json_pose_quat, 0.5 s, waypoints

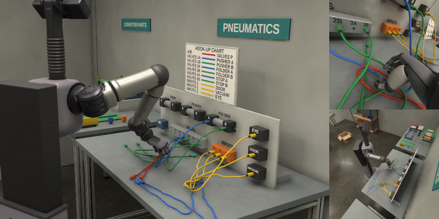R 465 -228 883, 44 2 -90, 3 -100 0, 12, tips 14 22 90, 14 57 92, 6 37 62, -9 34 56. Base. Camera -983 -1077 1488, 84 49 -23, 51 -86 1
{"arm": {"position": [0.465, -0.228, 0.883], "rotation": [0.005, -0.974, -0.016, -0.225], "gripper": 0.012, "thumb": [0.014, 0.022, 0.090], "index": [0.014, 0.057, 0.092], "middle": [0.006, 0.037, 0.062], "ring": [-0.009, 0.034, 0.056]}, "base": [0.000, 0.000, 0.000]}

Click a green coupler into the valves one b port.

{"arm": {"position": [0.465, -0.229, 0.878], "rotation": [0.005, -0.974, -0.016, -0.226], "gripper": 0.008, "thumb": [0.014, 0.026, 0.090], "index": [0.015, 0.052, 0.092], "middle": [0.006, 0.037, 0.063]}}
